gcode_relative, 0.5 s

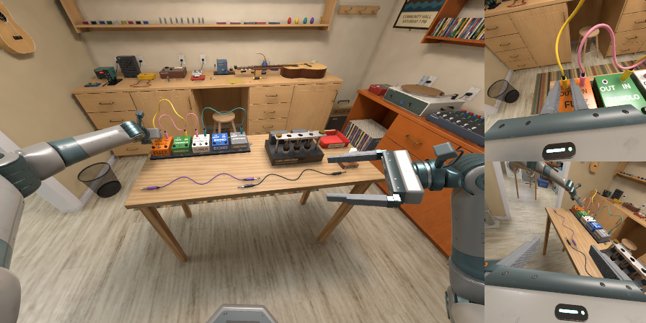R 461 -248 239, 35 84 -42, 94 -32 13, 128. L 890 489 84, 79 14 -60, 16 -99 -1, 24. Camera 141 3 580, 74 1 -67, 2 -100 0

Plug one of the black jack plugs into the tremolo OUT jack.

T1 G91 G1 X0.0 Y-0.3 Z-0.1
T2 G91 G1 X-53.3 Y-14.0 Z39.2 A1.0 B0.1 C0.0 S24.4
